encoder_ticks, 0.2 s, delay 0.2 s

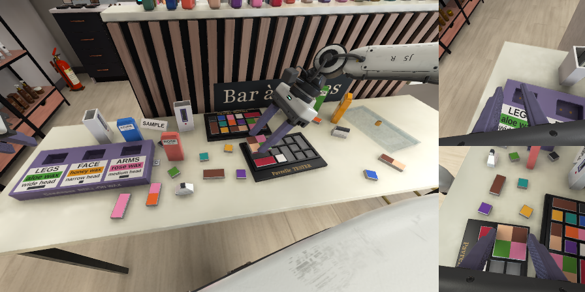R joints -51 111 42 106 -52 59 -64, 435 -267 59, 7 51 -86, 99 -13 0, 64. L joints 102 64 -99 107 -117 69 60, 592 353 117, 60 12 -79, 20 -98 0, 35. Torso joints 263. Base. Camera 144 -28 431, 62 -24 -75, -35 -94 0
1464,3307,2521,3252,1458,2720,1318,64,3208,2772,925,3265,720,2838,2732,35,263,0,0,2048

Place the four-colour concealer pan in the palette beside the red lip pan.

1471,3323,2505,3243,1476,2716,1297,60,3209,2772,926,3264,722,2839,2731,35,262,0,0,2048
